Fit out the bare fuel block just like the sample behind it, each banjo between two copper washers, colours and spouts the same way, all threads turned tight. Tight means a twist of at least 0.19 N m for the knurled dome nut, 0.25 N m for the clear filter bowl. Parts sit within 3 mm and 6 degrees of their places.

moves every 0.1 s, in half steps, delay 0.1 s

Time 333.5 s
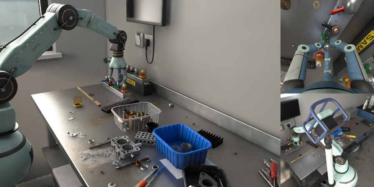C520 R471610592499600500593501537018t500483646i516506646m486509646e421518528

R500498500502592500500
R502498500502572500500i484498493m508487494
R500498500500566500500
R500498500500560500500i484500493m508486493
R500498498500544500500
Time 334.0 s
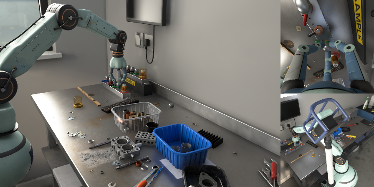C520 R471610593500600500590500456018t500483646i515505646m486511646e420518528

R500498498500530500500i484502494m508484493
R500500500500494500500
Rm507483493
R498500498500494500500
hold
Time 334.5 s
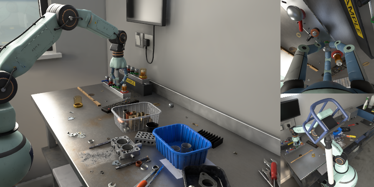C520 R471610593500600500582500443017t500483646i514506646m486511646e421518528

hold
Rt500514493i484494491m511481490
R498498500t500522488i476487483m521476482
Rt500527484i472482478m526474476
Ri473482478
R498498500t500528483m525474475
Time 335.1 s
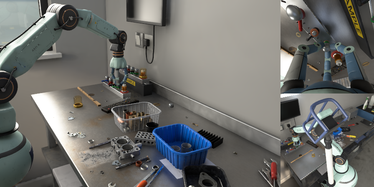C520 R471610592500600500582500443016t500483646i510510645m486510646e421518528

Ri474482479
R498498500500502500500
R498498500500506500500
R496498500500512500500t500527484i475482480m525474476
R496498500500514500500
R498498500500514500500
R498498502500514500500
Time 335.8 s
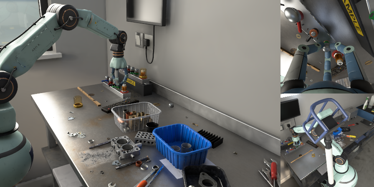C520 R471610592500600500578500438016t500483646i510509645m487510645e421518528

R496498502500514500500
R496498502500512500500t500528483i475483480m523472476
R498498502500508500500
R498498502500506500500
R498498502500506500500i476483480
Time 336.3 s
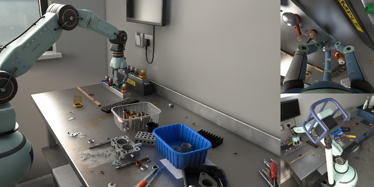C520 R471610592500600500572500430016t500483646i511509645m487510645e421518528

R498498502500506500500
R500500500500500500500
Ri476483481
Rm522471477
hold
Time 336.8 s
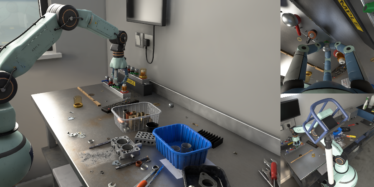C520 R471611592499600500571500429016t500482646i511509645m487510645e421518528

Ri477483482m521471477
hold
R498500502500504500500
R498500502500508500500
R500500500500510500500i476482481m526480478
R502500496498510500500i475475477m523505490
R501498494500510500500
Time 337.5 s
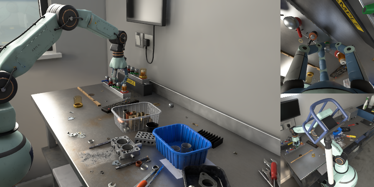C520 R471611593499600500568501426015t500486645i511511645m490487637e421518528

R501500494500510500500
R503500494500510500500
R503500494498508500500t500524485i475475477m523504488
R503500494498510500500
R503500494500510500500
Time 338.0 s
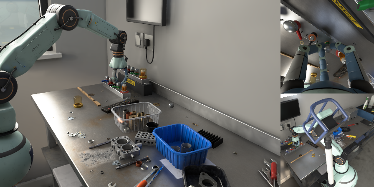C520 R471610593499600500561501421014t500486645i512509646m490488637e421518528

R503500494500508500500
R501500492500508500500
R501502490498510500500t500524485i474488481m525501485
R505502488498510500500t500523486i476498485m524501487
R505502488498508500500
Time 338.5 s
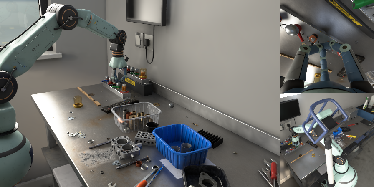C520 R470610594500600501554501416008t500488644i507492639m491490638e420518528

R505504488498508500500t500495502i500512507m499515508
R505504488498510500500
R505504488498510500500m500514508
R507508489498508500500i497511505m502513506
R507508489498508500500i496510505m503512506
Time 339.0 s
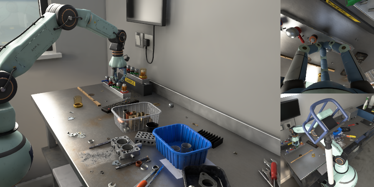C520 R470609594500600501547501412011t500483647i508492642m491492641e420518528

R507510489498508500500i496510504m504512505
Ri496510503m505511504
Rt500507497i492508499m507510500
R502500500500500500500t500517492i480501490m519503492
Rt500527485i469495478m529497480
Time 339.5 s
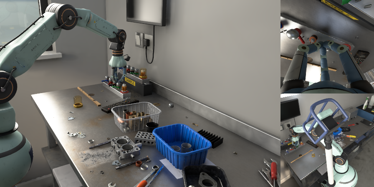C520 R470609594500600501542501409012t500481647i508491644m491491643e420517528

Rt500528483i467492473m531494476
Rt500526483
Rt500525483i469492474m529494477
Rt500523484i471493476m527496479
Rt500516490i478497485m521499487
Rt500500501i501511503m501511504
R503500492t500500501
R503494492m500512504
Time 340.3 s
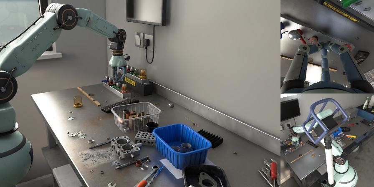C520 R470608595500600502542501409005t500485646i505495644m494493642e420517528

R503490492t500503499
R503482492
R503478490t500503499m500509502
R503480494t500503500i497505500m498506501
R500482500i500502500
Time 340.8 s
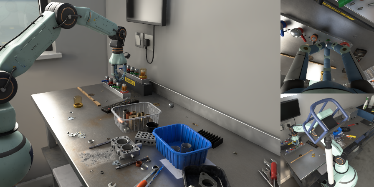C520 R471605593500600501542501409004t500487646i507504647m493504646e420516527

R500486502t500503500m499502500
R500490500t500504500m498502500
Rt500504500
Rt500504500m499500500
Rt500501499i498498498m501499499
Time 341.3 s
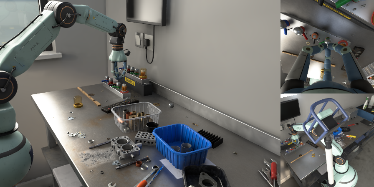C520 R471601593500600501542501409004t500491647i507506647m490507646e419515526

Rt500511493i485490489m515491490
Rt500520486i474484478m526484480
Rt500523483i470482473m529483475
R500502500t500497502i503501502m496502503
Rt500499502i500500502m499501503
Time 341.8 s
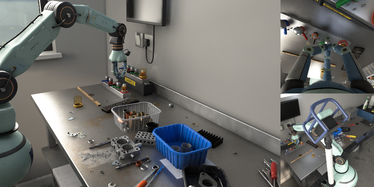C520 R471601593500600501542501409000t500495644i504504645m494504644e419515526

hold
Rt500502500m502499500
Rm503498500
Rt500499499i500500499m500500499
Rt500494499i504502499m496502499
Rt500487500i510506500m490506500
Rt500485500i513507500m488507500
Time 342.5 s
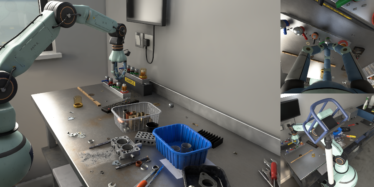C520 R471602593500600501542501409005t500490646i508506647m491506646e419515527

Ri511506500
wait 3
Ri501499500
hold
Ri500499500
hold
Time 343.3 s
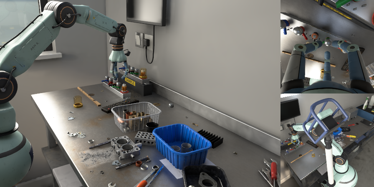C520 R471602593500600501542501409031t500476646i520512647m480512647e419515526

hold
R500502500500494500500
R500506498500480500500
R500508496498466500500
R501510494498460500500
R500510496498460500500
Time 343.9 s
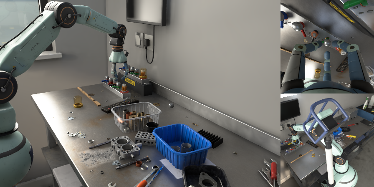C520 R471603593500600500558500419031t500476646i520512647m480512647e419515527

R500510498500462500500
R500512500500464500500
R500512500500464500500
R500512500500464500500
R500510498500466500500
